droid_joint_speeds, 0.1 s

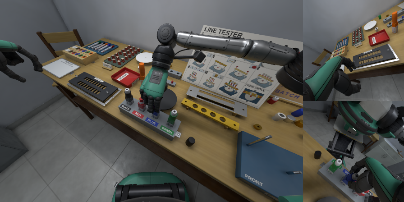R joints 105 31 -93 96 131 -89 -91, 393 -31 117, -1 0 -100, -91 41 1, 21, tips 14 28 125, 24 63 126, 6 66 126, -10 40 66, -22 39 59. L joints 112 94 -84 109 92 -69 4, 485 426 205, 0 0 -100, -98 19 0, 47, tips 15 -16 124, 24 -77 125, 7 -78 126, -10 -40 66, -21 -39 60. Torso joints 189. Base. Camera 167 -2 428, 63 -2 -78, -3 -100 1

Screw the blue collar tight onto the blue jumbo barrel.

[0.15, 0.70, -0.14, 0.78, -0.29, 1.24, 1.72, 0.95, 0.003, 0.028, -0.006, -0.004, -0.015, -0.003, 0.000, -0.015, -0.007, 0.000, -0.005, -0.010, 0.005, 0.001, -0.011, 0.00, 0.01, 0.00, -0.01, 0.01, 0.01, -0.02, 0.51, 0.000, 0.000, 0.000, 0.000, 0.000, 0.000, 0.000, 0.000, 0.000, 0.000, 0.000, 0.000, 0.000, 0.000, 0.000, 0.000, 0.000, 0.000, 0.00]
